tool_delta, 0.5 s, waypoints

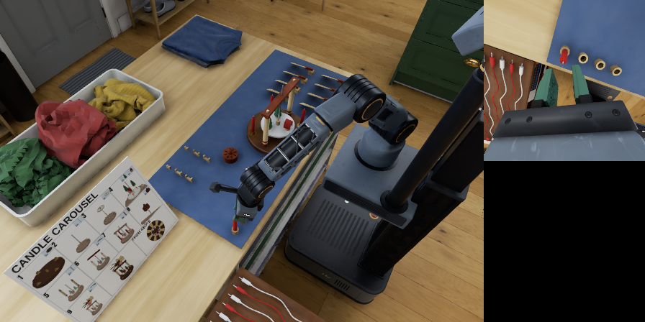R -2 937 488, -24 97 1, 5 0 100, 26. Base. Camera 1083, 0 81 59, 100 0 0

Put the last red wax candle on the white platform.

R501499559 B500500500
